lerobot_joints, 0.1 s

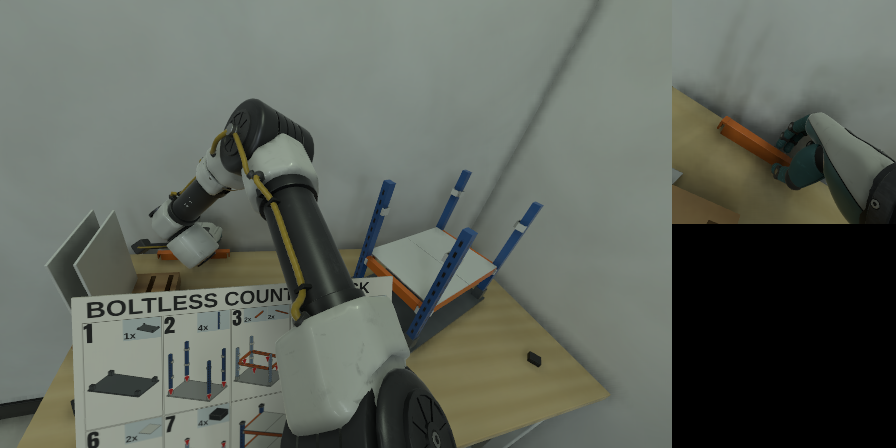R joints -42 133 84 -134 43 -50, 523 -602 27, 17 -30 -94, 47 -81 34, 23, tips 15 28 124, 23 65 125, 6 66 125, -10 40 66, -22 39 60. Torso joints 185. Base. Head -76 29. Camera 114 -93 555, 10 -85 -53, -95 -23 20
{"j1.pos": -42.4, "j2.pos": 133.4, "j3.pos": 84.4, "j4.pos": -134.3, "j5.pos": 42.8, "j6.pos": -50.2, "grip.pos": 24, "thumb_x.pos": 14.8, "thumb_y.pos": 27.8, "thumb_z.pos": 124.1, "index_x.pos": 23.3, "index_y.pos": 65.3, "index_z.pos": 125.0, "middle_x.pos": 6.3, "middle_y.pos": 66.2, "middle_z.pos": 125.0, "ring_x.pos": -9.8, "ring_y.pos": 40.2, "ring_z.pos": 66.0, "little_x.pos": -21.5, "little_y.pos": 39.2, "little_z.pos": 59.7, "t1.pos": 184.6, "forward.pos": 0.0, "left.pos": 0.0, "turn_left.pos": 0.0, "pan.pos": -76.5, "tilt.pos": 29.4}

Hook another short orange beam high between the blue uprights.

{"j1.pos": -43.6, "j2.pos": 134.0, "j3.pos": 83.9, "j4.pos": -134.7, "j5.pos": 42.6, "j6.pos": -48.8, "grip.pos": 24, "thumb_x.pos": 14.9, "thumb_y.pos": 27.7, "thumb_z.pos": 124.1, "index_x.pos": 23.4, "index_y.pos": 64.8, "index_z.pos": 125.3, "middle_x.pos": 6.2, "middle_y.pos": 66.2, "middle_z.pos": 124.8, "ring_x.pos": -9.9, "ring_y.pos": 40.1, "ring_z.pos": 66.2, "little_x.pos": -20.6, "little_y.pos": 39.3, "little_z.pos": 59.2, "t1.pos": 184.6, "forward.pos": 0.0, "left.pos": 0.1, "turn_left.pos": 0.0, "pan.pos": -76.4, "tilt.pos": 29.4}
